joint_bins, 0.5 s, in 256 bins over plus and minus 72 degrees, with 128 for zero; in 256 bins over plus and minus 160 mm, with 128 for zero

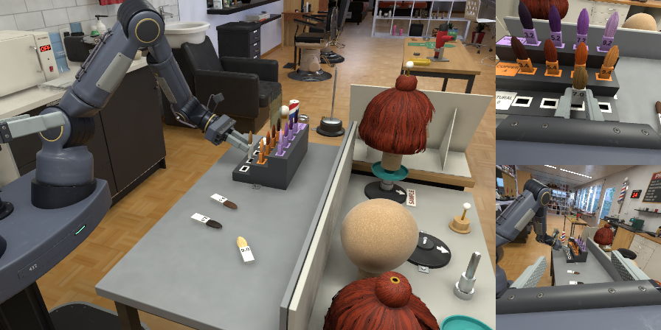R joints 40 -12 26 126 76 78 47, 342 -88 358, 29 95 -7, 93 -27 24, 110. L joints 8 35 -58 116 116 67 33, 462 479 80, 90 0 -44, 0 -100 0, 21. Torso joints 468. Base. Camera 836 -460 559, -32 82 -48, 93 36 -2

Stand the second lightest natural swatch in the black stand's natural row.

128 128 128 128 128 128 128 255 131 132 130 128 132 130 125 0 128 128 128 128
